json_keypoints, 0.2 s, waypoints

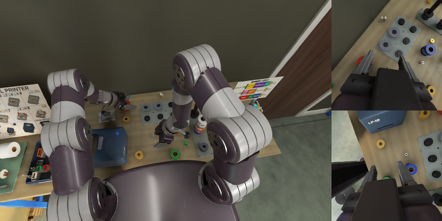R 308 -21 172, 6 42 -91, 99 -15 -1, 59. L 569 100 139, 27 -61 -75, -92 -40 0, 71. Base. Camera 11 -11 902, 52 -9 -85, -16 -99 0
{"right": {"points": [301.0, -71.0, 280.6, 268.5, -14.9, 172.1, 346.9, -26.5, 171.6]}, "left": {"points": [537.6, 173.6, 229.0, 527.8, 82.2, 139.5, 611.2, 118.7, 139.3]}, "base": [0.0, 0.0, 0.000]}

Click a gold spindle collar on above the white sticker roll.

{"right": {"points": [311.5, -46.5, 257.7, 271.9, 14.5, 154.3, 351.2, 14.0, 154.1]}, "left": {"points": [556.9, 213.6, 220.2, 552.2, 122.5, 129.9, 633.3, 163.8, 130.0]}}
